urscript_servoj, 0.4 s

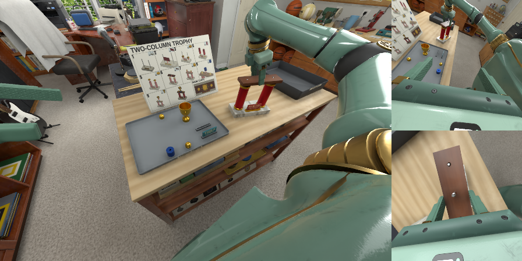R joints 114 75 -92 87 134 -145 1, 454 -567 181, -14 -30 -94, -90 43 0, 55. L joints 71 32 -26 112 -94 96 -45, 429 58 328, -17 -92 -37, -98 12 15, 110. Torso joints 245. Camera 170 -45 456, 53 -38 -76, -58 -82 0
servoj([1.9961, 1.3116, -1.6050, 1.5197, 2.3396, -2.5282, 0.0122]) # right
rq_move(127) # right
servoj([1.2463, 0.5622, -0.4607, 1.9611, -1.6394, 1.6788, -0.7886]) # left
rq_move(0) # left
set_torso([0.245])

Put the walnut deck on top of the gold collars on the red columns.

servoj([1.9671, 1.3154, -1.5963, 1.5246, 2.3035, -2.4883, -0.0131]) # right
rq_move(150) # right
